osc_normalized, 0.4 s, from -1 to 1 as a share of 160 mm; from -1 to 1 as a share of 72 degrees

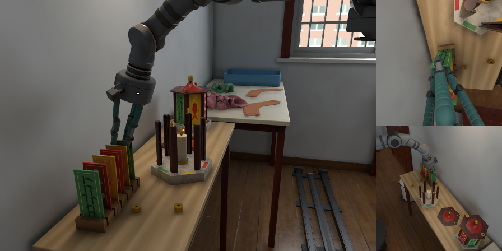R 794 -89 911, 31 1 -95, -79 -55 -27, 29. Base. Camera 397 611 1214, 26 -91 -31, -96 -27 -1

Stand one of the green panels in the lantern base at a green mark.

[0.000, -0.009, -0.029, 0.000, 0.000, 0.000, 0.87, 0.000, 0.000, 0.000]
